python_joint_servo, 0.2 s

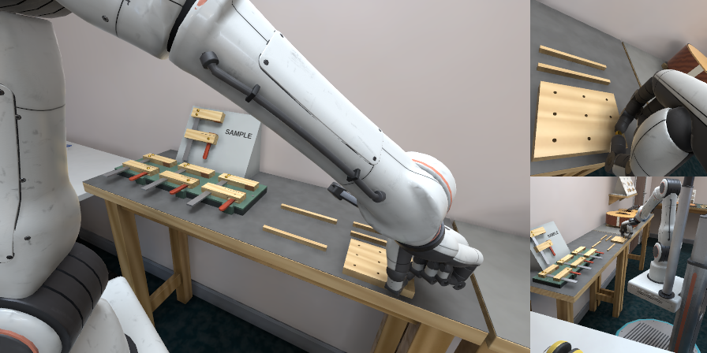R joints 38 5 121 43 26 -73, 554 -276 15, 9 -2 -100, 97 -22 10, 0, tips 24 53 154, 26 79 156, 10 62 92, -14 58 82, -30 59 74. Torso joints 388. Base. Camera 95 -330 392, 65 63 -42, 72 -69 6
arm.servo_j([0.664, 0.081, 2.106, 0.750, 0.453, -1.280])
arm.gripper.move(0.000)
arm.move_thumb(0.024, 0.053, 0.154)
arm.move_index(0.026, 0.079, 0.156)
arm.move_middle(0.010, 0.062, 0.092)
arm.move_ring(-0.014, 0.058, 0.082)
arm.move_little(-0.030, 0.059, 0.074)
torso.move(0.388)
base.move(0.000, 0.000, 0.000)

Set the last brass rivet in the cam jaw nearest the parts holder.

arm.servo_j([0.664, 0.070, 2.096, 0.711, 0.468, -1.246])
arm.move_thumb(0.025, 0.058, 0.152)
arm.move_index(0.027, 0.073, 0.153)
arm.move_middle(0.010, 0.064, 0.090)
arm.move_ring(-0.015, 0.060, 0.080)
arm.move_little(-0.030, 0.059, 0.073)
